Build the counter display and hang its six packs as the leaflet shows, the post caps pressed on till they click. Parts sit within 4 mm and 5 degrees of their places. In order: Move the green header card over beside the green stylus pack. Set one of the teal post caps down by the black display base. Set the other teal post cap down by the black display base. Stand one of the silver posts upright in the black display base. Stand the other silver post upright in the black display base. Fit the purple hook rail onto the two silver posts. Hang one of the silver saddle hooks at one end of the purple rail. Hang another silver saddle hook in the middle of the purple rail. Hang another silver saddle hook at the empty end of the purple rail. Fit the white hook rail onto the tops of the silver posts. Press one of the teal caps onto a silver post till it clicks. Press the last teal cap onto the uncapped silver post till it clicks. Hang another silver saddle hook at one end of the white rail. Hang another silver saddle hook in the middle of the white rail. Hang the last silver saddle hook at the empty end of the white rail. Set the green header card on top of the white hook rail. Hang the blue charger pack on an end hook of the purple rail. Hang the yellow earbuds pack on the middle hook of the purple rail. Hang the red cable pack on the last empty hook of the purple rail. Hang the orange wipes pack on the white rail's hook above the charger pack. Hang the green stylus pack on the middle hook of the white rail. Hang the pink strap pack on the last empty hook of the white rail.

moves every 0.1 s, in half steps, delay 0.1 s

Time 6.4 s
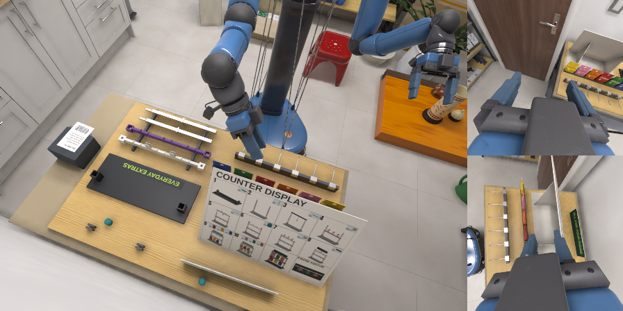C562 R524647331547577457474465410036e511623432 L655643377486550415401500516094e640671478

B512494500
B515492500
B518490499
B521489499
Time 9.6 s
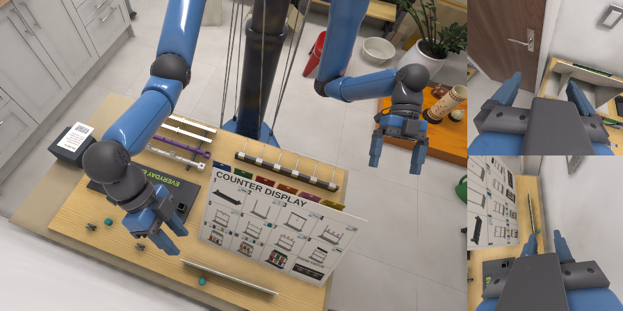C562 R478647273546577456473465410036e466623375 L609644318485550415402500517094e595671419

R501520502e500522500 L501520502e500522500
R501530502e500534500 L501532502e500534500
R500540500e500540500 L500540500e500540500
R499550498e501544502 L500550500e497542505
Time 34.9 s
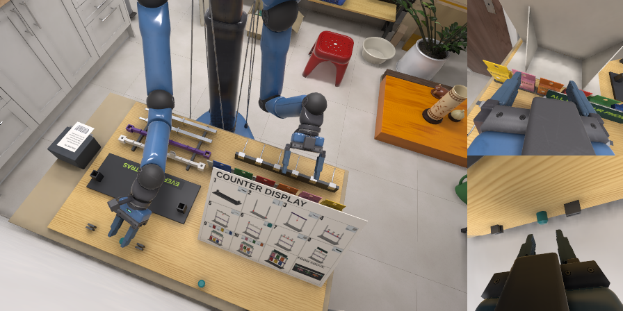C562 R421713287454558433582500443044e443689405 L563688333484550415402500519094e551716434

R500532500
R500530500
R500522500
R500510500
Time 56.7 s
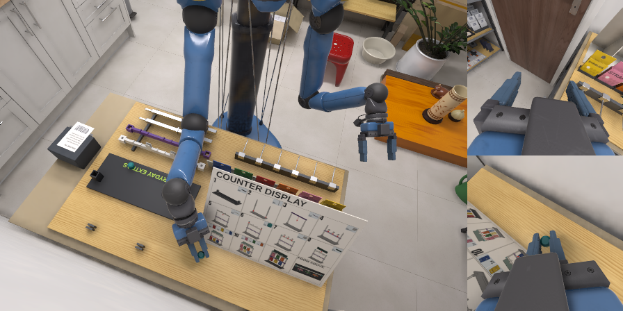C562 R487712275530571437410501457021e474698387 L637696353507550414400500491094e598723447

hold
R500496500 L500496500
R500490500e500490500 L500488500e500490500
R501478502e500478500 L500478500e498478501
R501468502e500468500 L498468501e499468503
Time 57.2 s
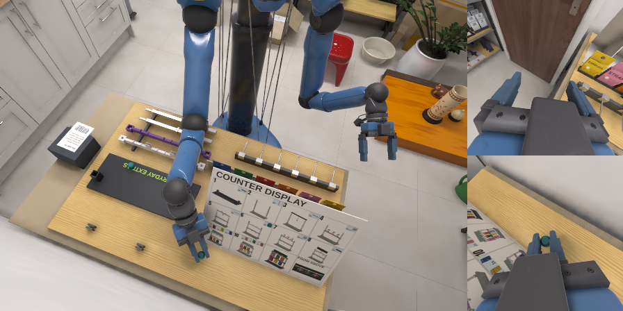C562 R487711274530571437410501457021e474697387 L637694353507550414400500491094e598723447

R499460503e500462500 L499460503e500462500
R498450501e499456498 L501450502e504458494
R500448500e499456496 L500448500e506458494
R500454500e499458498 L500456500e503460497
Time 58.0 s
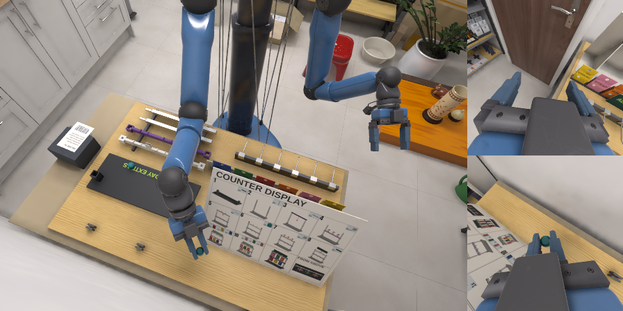C562 R487693275530571437410501457021e474679386 L637676353507550414400500491094e599705446

R500458500e500460500 L501460502e500460500
R500460500e500460500 L501460502e500460500
R500460500e500460500 L500460500e500460500
R500460500e500460500 L500460500e500460500
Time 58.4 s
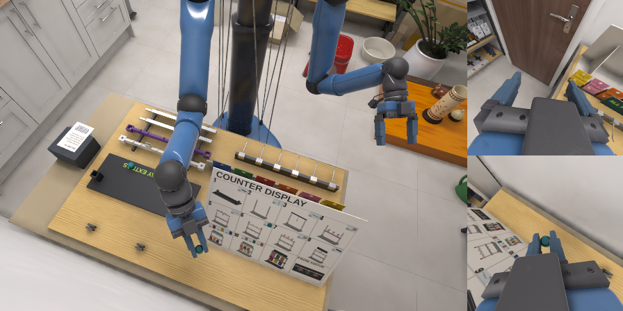C562 R487684275530571437410501457021e474670386 L637667353507550414400500491094e599696446

R501460502e500460500 L500460500e500460500
R501460502e500460500 L500460500e498460501
R500460500e500460500 L500460500e498460501
R500460500e500460500 L500460500e499460503
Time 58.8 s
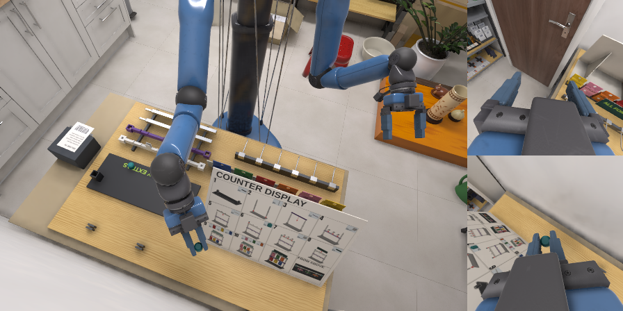C562 R487675275530571437410501457021e474662386 L637658353507550414400500491094e599687446

R500458500e500460500 L500460500e500460500
R500460500e500460500 L499460503e500460500
R500464500e501462502 L499464503e497462503
R498474501e499466504 L500474500e492464509
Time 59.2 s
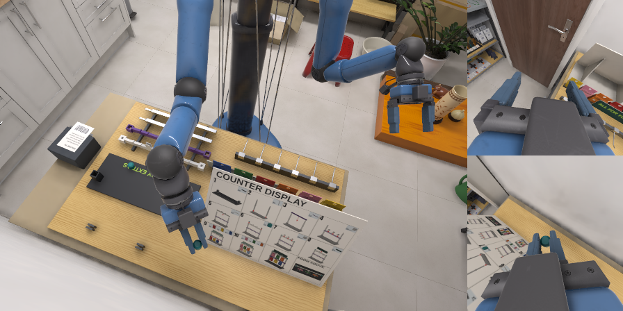C562 R487666274530571437410501457021e474653386 L637649353507550414400500492094e599679446

R499486503e499478503 L500486500e494478506
hold
hold
hold
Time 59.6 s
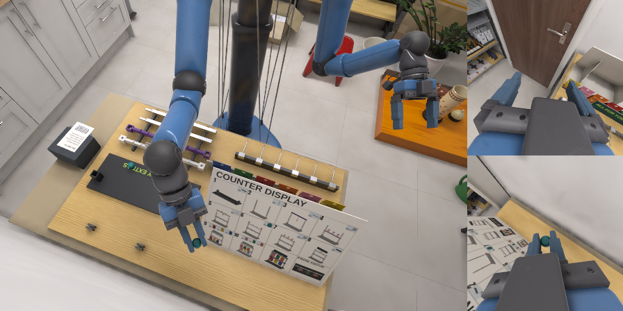C562 R487663275530571437410501457021e474648387 L637646353507550414400500492094e598674447

hold
hold
B499499499
R500498500 B497493495
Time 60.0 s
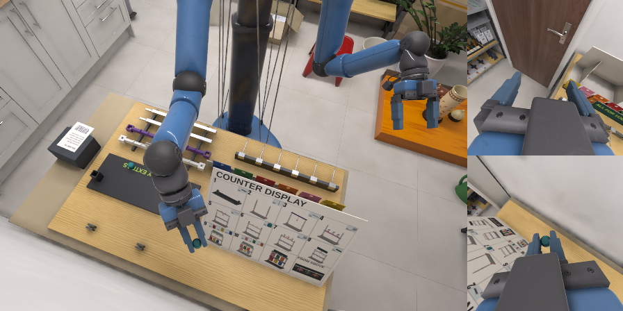C562 R487663275530571437410501457021e474648387 L637646353507550414400500491094e598674447

B493485489
B489476483
B486469478
B483463474
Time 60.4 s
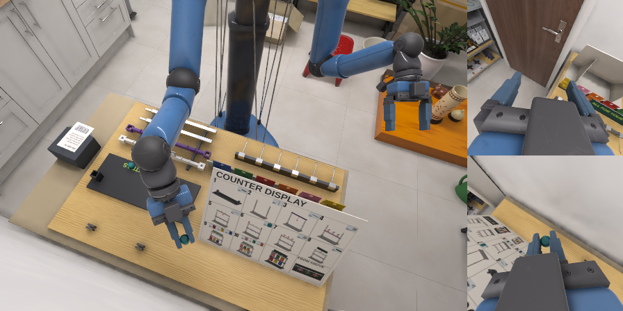C562 R476663278528571436408500460021e466648391 L629647352504551414400499495094e591674447

B480459471
B479456468
B479455467
B479456468
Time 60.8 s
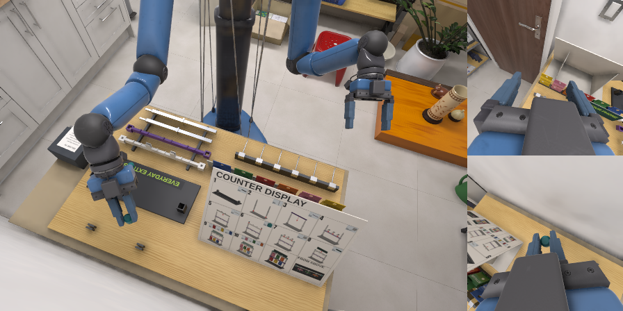C562 R438663291523571433405501468021e440648404 L597646351497550414400500503094e570674449

B479458470
B481461471
B484466475
B487473480
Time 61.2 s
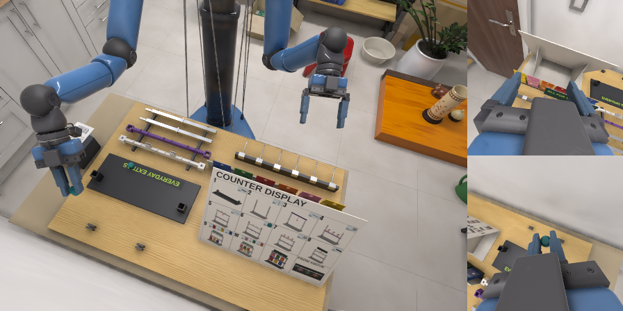C562 R401663309516571431403501478021e414648421 L565646354489550414401500513094e547674454

B491480485
B495488491
hold
hold
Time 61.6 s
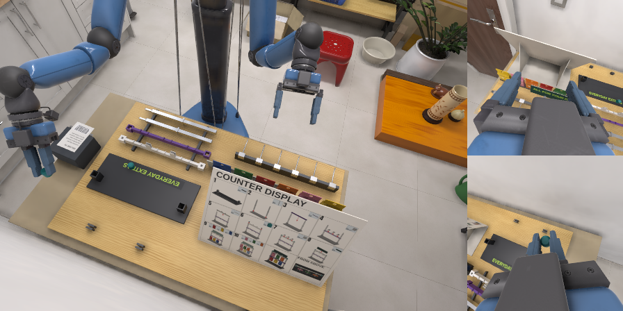C562 R383663320513571431402501482021e401648431 L549645356485550415402500518094e536674457

hold
hold
hold
hold
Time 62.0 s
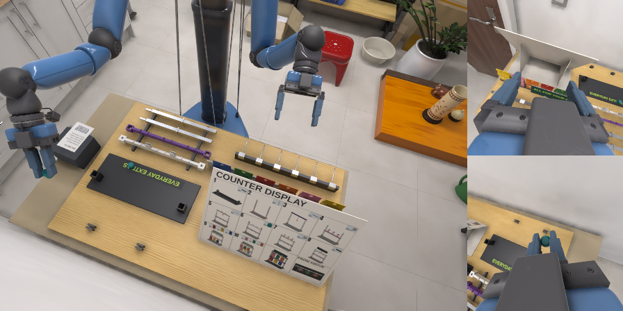C562 R385663318513571431402500482021e402648430 L551646355485550415402500518094e537674456

hold
hold
hold
R504500501
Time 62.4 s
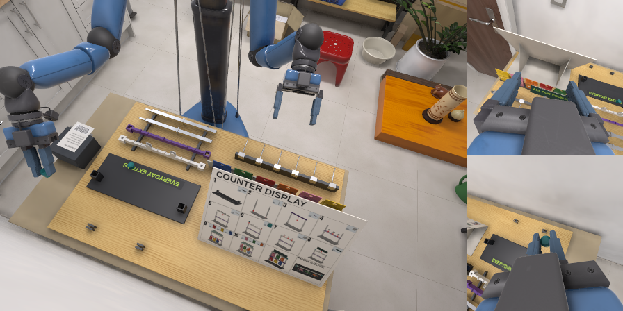C562 R384663319513571431402501482021e401648431 L549646356485550415402500518094e536674457

R512506504
R522516508500502500500
R541530514500506500500
R561542519500508500500
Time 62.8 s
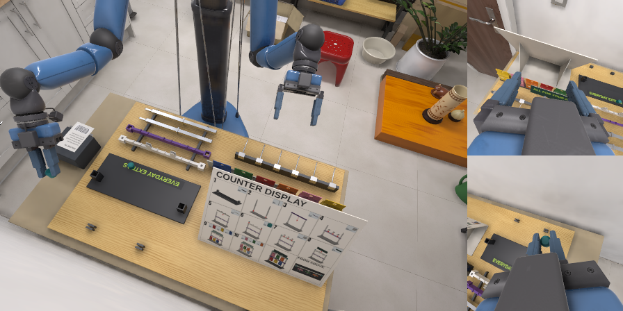C562 R387665320512571431401501483021e403650432 L550646356485550415402500518094e536674457

R578552524500508500500
R585556526500508500500
R585558526500508500500
R582558525500508500500
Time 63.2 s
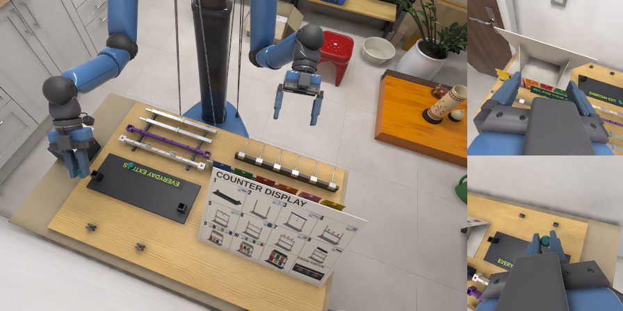C562 R403675324508571430401501489021e413658440 L550646356485550415402500518094e536674457

R580558526500510500500
R583558527500510500500
R585558526500508500500
R583558527500508500500
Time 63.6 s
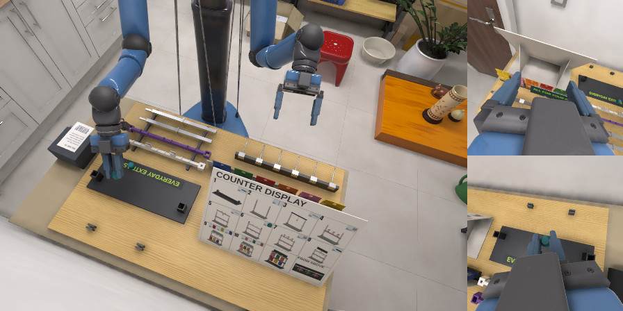C562 R421689330503571430400500496021e422664449 L550646356485550415402500518094e536674457

R583558527500508500500
R583558527500508500500
R580556526500508500500
R573554524500508500500
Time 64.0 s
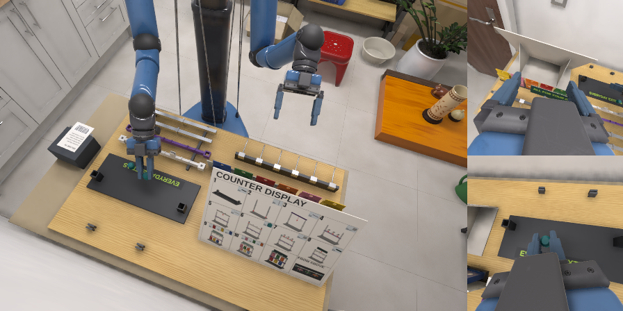C562 R440702335498571430400500503021e429667455 L550646356485550415402500518094e536674457

R557550519500506500500
R538542513500504500500
R519534506
R508528504
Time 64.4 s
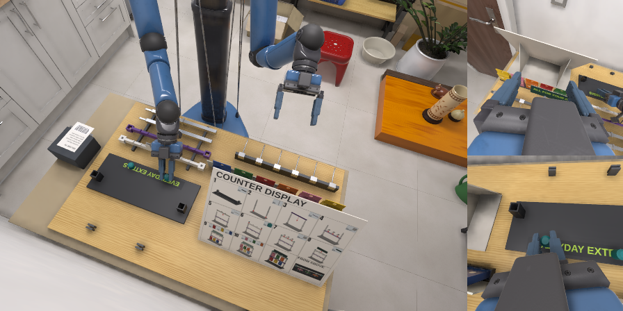C562 R453713339494571430400500508021e434668457 L550646356485550415402500518094e536674457

R503516501
hold
hold
hold
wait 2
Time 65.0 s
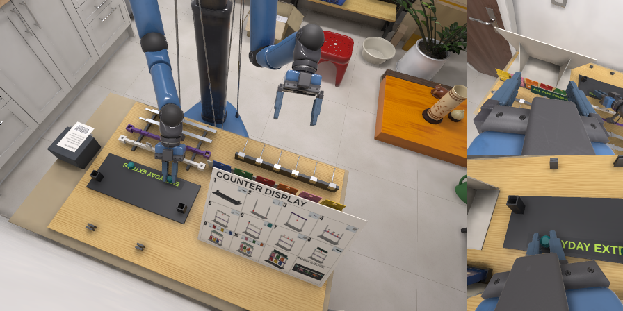C562 R454717339494571430400500508021e434667456 L550646356485550415402500518094e536674457

hold
hold
hold
R498498501
hold
R498500501
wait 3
R500504500
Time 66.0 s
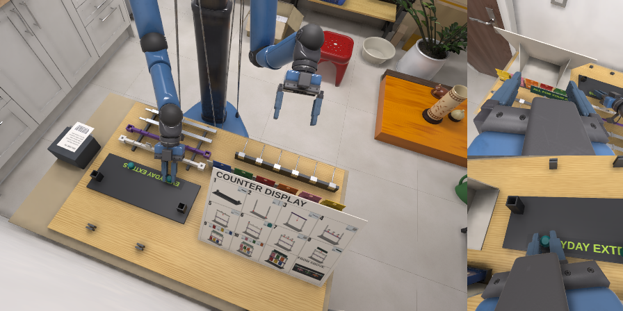C562 R454716339494571430400500508021e434667457 L550646356485550415402500518094e536674457

R499506498
R499508498
R500508500502500499500
R501508502
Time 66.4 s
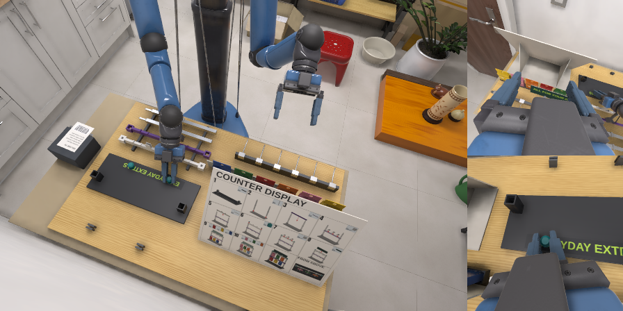C562 R453718339494571430400500508021e434667456 L550646356485550415402500518094e536674457

R501508502
R500508500
R500504500
hold
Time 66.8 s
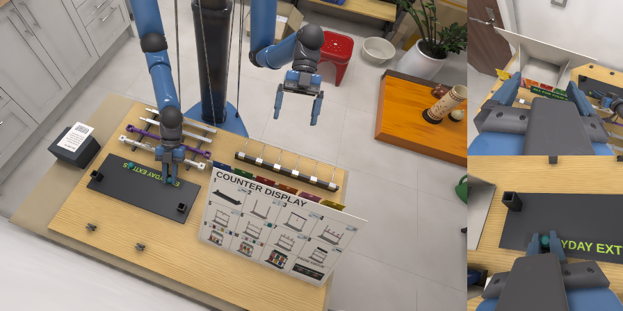C562 R454720339494572431400500508021e434667456 L550646356485550415402500518094e536674457

hold
hold
hold
hold
R500502500500500500517
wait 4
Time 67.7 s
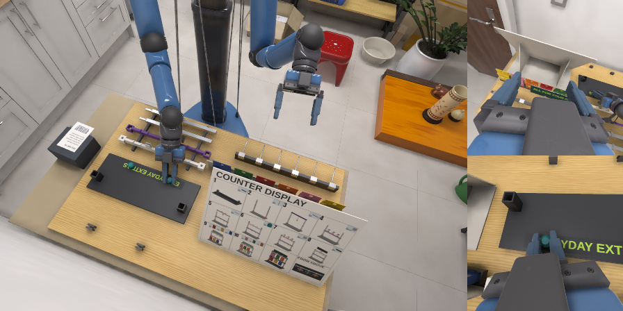C562 R454720339495571430400500508024e434667456 L550646356485550415402500518094e536674457

hold
hold
hold
R500492500 L496500501500502500500
R499478498 L491504503500506500500
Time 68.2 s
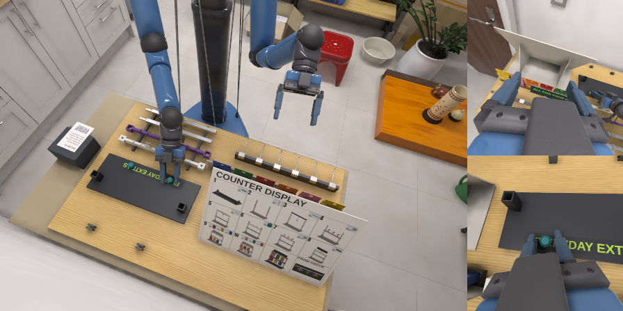C562 R454720339495572430400500508038e434667456 L550646356485550415402500518094e536674457

R497464499501502497497 L482510504500514500500
R497454505503504497500 L472514505502522499500
R496456514506508494500 L463518508502528499500
R496470525510516486500 L457522510501534497500
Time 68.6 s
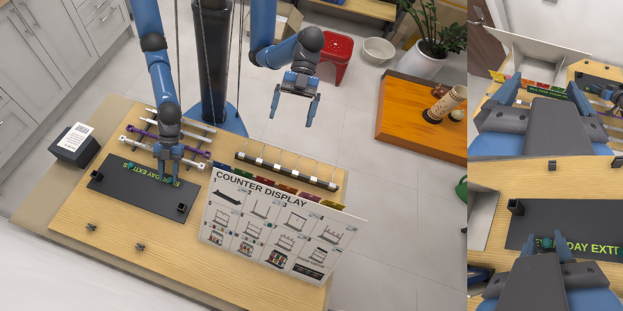C562 R453713339495572431400501509038e434667456 L546648357476551417404500528094e536674457

R492482532513522481500 L453522510501536497500
R491490537514524480500 L453522510502536499500
R491494537514524480500 L453522512502536499500
R493494536516524480500 L456524513502536499500
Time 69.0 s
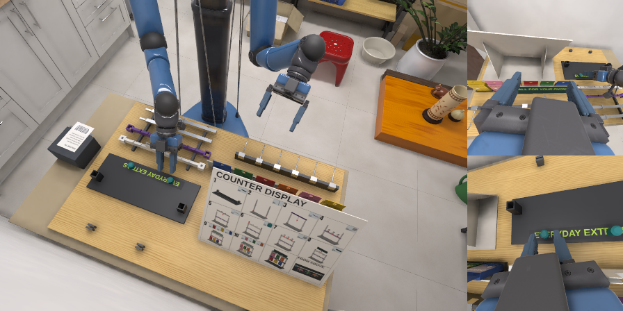C562 R452708346495579439404513525035e433668458 L536653359456552427415501552094e536674457

R492494539516526480500 L456524513502536499500
R492494539516526478500 L455522511504536499500
R494494538514526478500 L456522513503536497500
R494494538514524478500 L456522513501534497500
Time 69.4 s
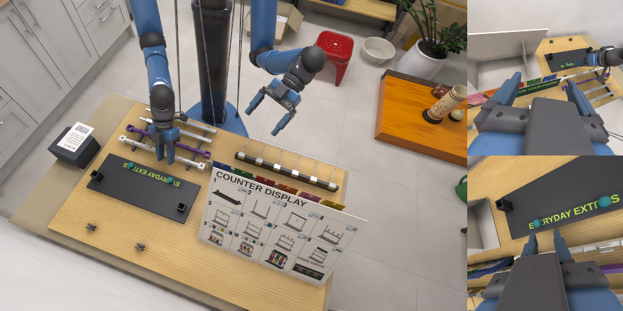C562 R450707354498586449414524545035e432669461 L526658362438554443432501573094e537673455

R494496538516524478500 L458522514502534499500
R494496538516526478500 L462520513502532499500
R496496537514526480500 L470516510502524499500
R498496537514524478500 L481510506502516499500
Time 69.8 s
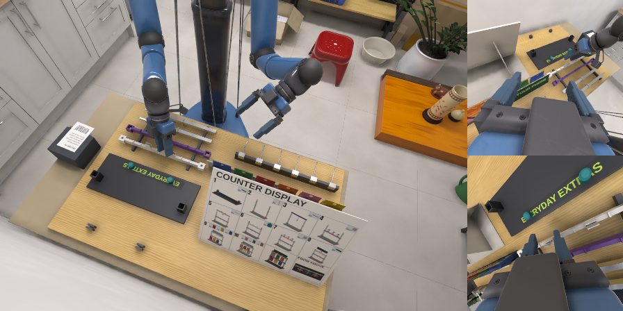C562 R449706363504591459429532563035e430670463 L517663365426555461453500588094e537673452

R498498537514524478500 L489506504500510500500
R497498535513524481500 L494502502500504500500
R498498532511522482500
R498500530511520482500
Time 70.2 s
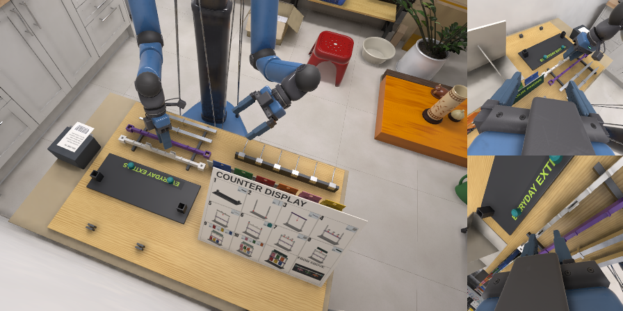C562 R449705371511593466448534578035e428672466 L514665365423556467461500592094e537672450

R498500530513522481500
R498498532513524481500
R499500534514524478500
R499500534514524478500
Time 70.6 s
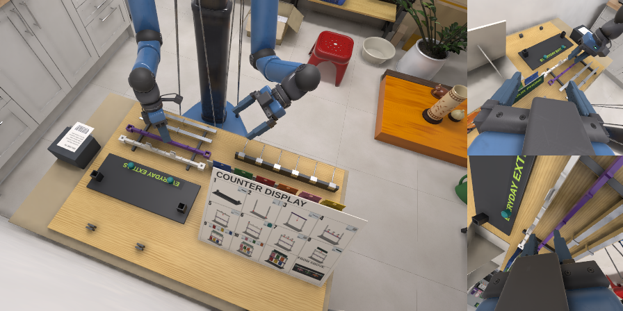C562 R448705378520594472467534588035e426673470 L514665365424556467461500592094e537672450

R498500532514524478500 L501500502
R500498532516526478500
R499498530516526478500
R499500528514524478500
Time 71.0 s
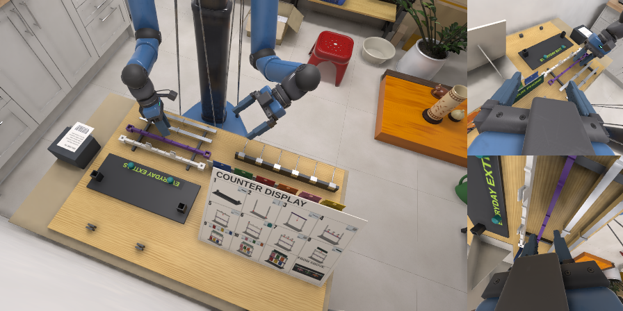C562 R448705385531592477491527596035e424674475 L514665366424556467461500592094e537672450

R499500528514524478500
R499500528516524478500
R500500525516524478500
R500502525516524478500
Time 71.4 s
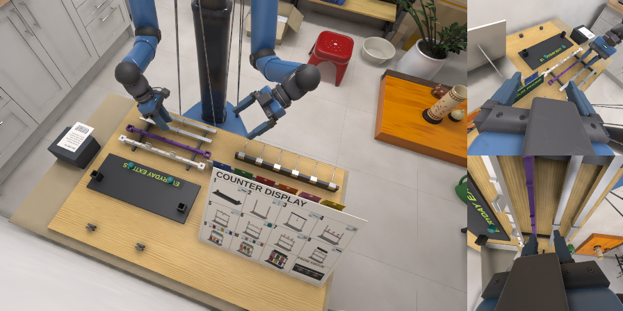C562 R448705391542588480513516598035e423675480 L514665366424556467461500592094e537672450

R499508523514522480500
R501516521511518484500
R501522515509512489500
R501526508504506494500
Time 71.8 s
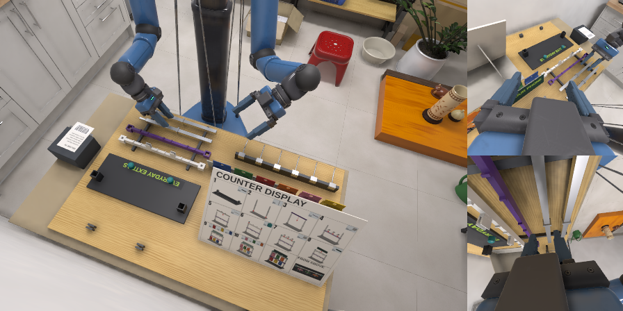C562 R448707396552583481531503595035e423675486 L514665366424556467461500592094e537672450

R499522503501504497500
hold
hold
hold
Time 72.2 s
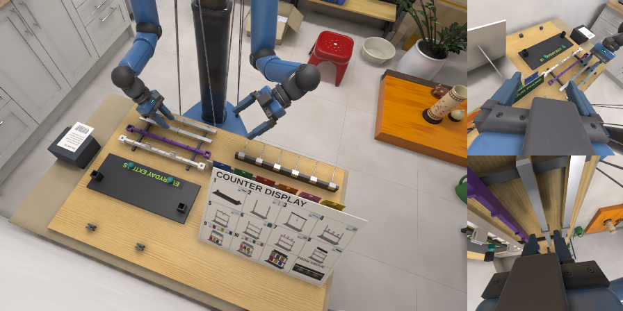C562 R448711397554582481534499594035e423675488 L514665366424556467461500592094e537672450

hold
hold
R500512500
R500524500
R498532501
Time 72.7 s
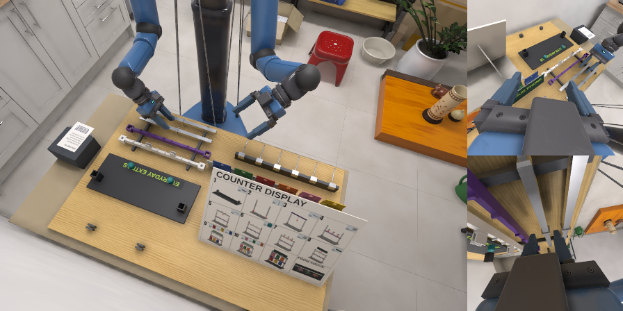C562 R448713397554582481534500594035e423675488 L514665366424556467461500592094e537672450

R498536501
R500534500
R501526502
R501512502
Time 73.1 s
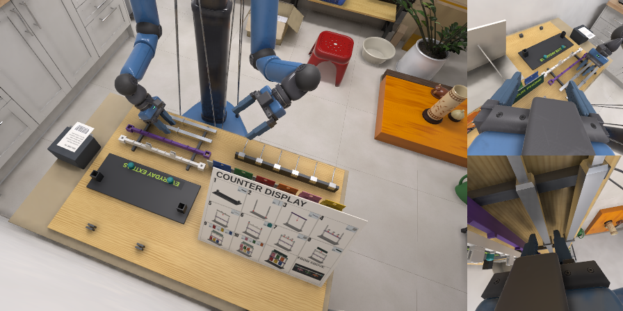C562 R448720397554582481534500594035e423675488 L514665366424556467461500592094e537672450

hold
R500500500
R500500500500500500466
hold
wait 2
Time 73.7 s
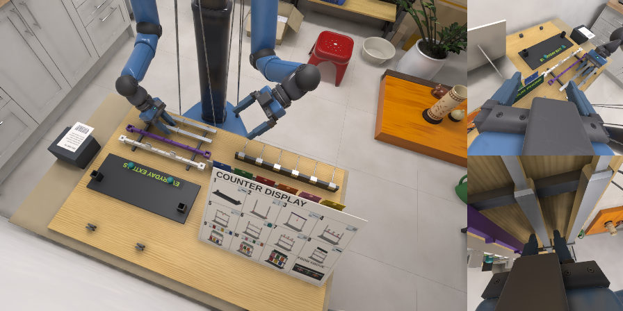C562 R448721397554582481534500594028e423675488 L514665366424556467461500592094e537672450

hold
hold
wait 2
R500488500
R500474500
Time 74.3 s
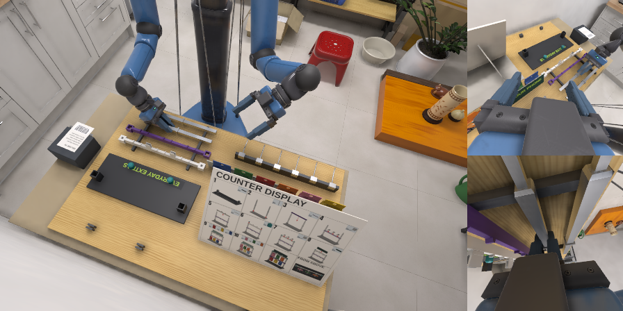C562 R448721397554582481534500594013e423675488 L514665366424556467461500592094e537672450

R499462498499498503500
R501452496497494505500
R501452491495490510500
R501458485493484517500
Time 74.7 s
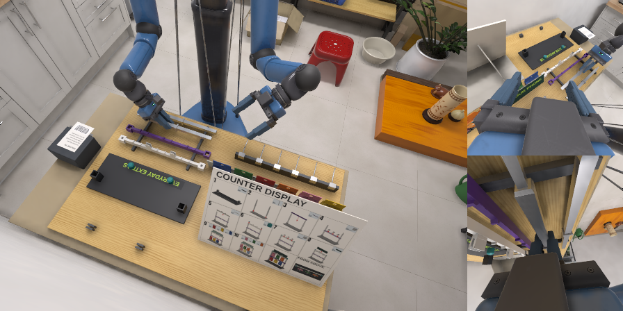C562 R448713397553583481532501595013e423675487 L514665366424556467461500592094e537672450

R499464479491480522500
R500468475487478525500
R501468477488478527500
R501466477488478527500
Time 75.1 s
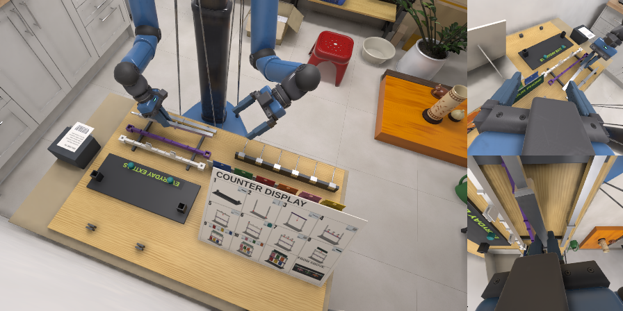C562 R448705393541589482517512598013e423675480 L514665366424556467461500592094e537672450

R499466473487478525500
R501466470487478525500
R503464465488480527500
R506464462488480527500
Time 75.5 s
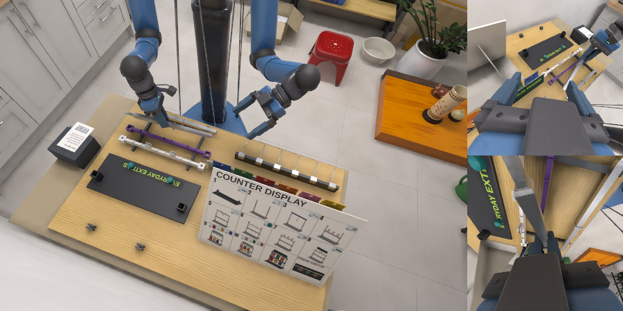C562 R448698387525594479497522597013e425673472 L514665366424556467461500592094e537672450

R507462458488478527500
R507460453488480527500
R510460448488480527500
R512460443488480527500
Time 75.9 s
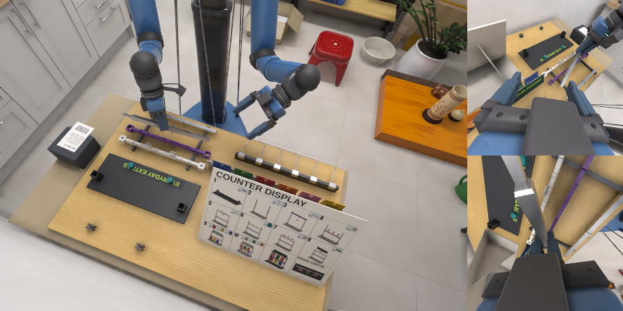C562 R449690377508596473476528593013e430670462 L514665366424556467461500592094e537672450

R512462447489484523500
R511468456489488518500
R509474459491490516500
R511474458492490515500
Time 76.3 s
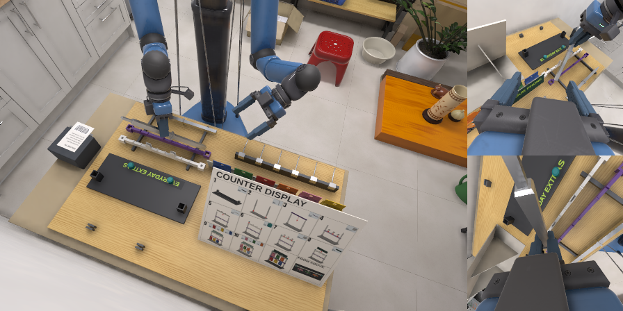C562 R452682366494594466460529587013e435666453 L514665365424556467461500592094e537672450

R512468449490486520500
R517464437487482525500
R519466432487480525500
R520468434486478526500
